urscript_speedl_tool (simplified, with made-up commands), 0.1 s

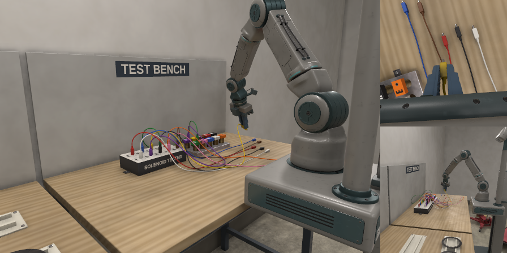R 263 247 1233, 26 93 28, 50 12 -86, 11. Base. Camera 377, 0 20 98, 100 1 0

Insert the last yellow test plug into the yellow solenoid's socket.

speedl(in_tool([-0.144, -0.138, -0.096, -0.05, -0.66, 0.31]), a=5)
rq_move(255)
set_base([0.000, 0.000, 0.00])
